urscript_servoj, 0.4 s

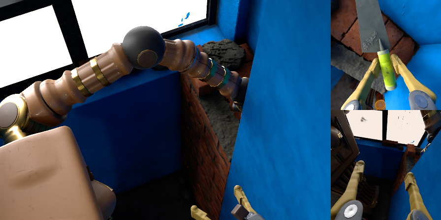R joints 146 5 -1 115 -118 73 -138, 386 -80 307, -18 89 -42, 98 11 -18, 100. L joints 116 3 21 74 127 34 98, 631 167 128, 34 9 -94, 76 -62 21, 25. Torso joints 513. Camera 183 -370 1366, 15 46 -88, 93 -37 -3
servoj([2.5487, 0.0938, -0.0199, 2.0156, -2.0519, 1.2661, -2.4010]) # right
rq_move(0) # right
servoj([2.0317, 0.0442, 0.3687, 1.2849, 2.2220, 0.5998, 1.7176]) # left
rq_move(190) # left
set_torso([0.513])

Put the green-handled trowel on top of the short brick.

servoj([2.5487, 0.0940, -0.0201, 2.0160, -2.0515, 1.2652, -2.4015]) # right
servoj([2.1062, 0.0712, 0.3871, 1.3350, 2.2269, 0.6425, 1.7040]) # left
rq_move(217) # left
